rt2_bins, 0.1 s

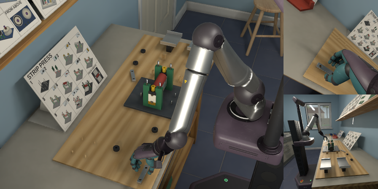R 358 346 48, 0 0 -100, 100 0 0, 34, tips 15 22 124, 21 72 125, 4 71 125, -12 72 122, -28 74 109. Base. Camera 15 1202 1237, 28 -70 -66, -93 -38 0

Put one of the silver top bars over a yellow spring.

0 128 128 123 128 128 128 164 128 128 128 128 128 128 128 128 128 128 128 128 128 128 128 128 128 128
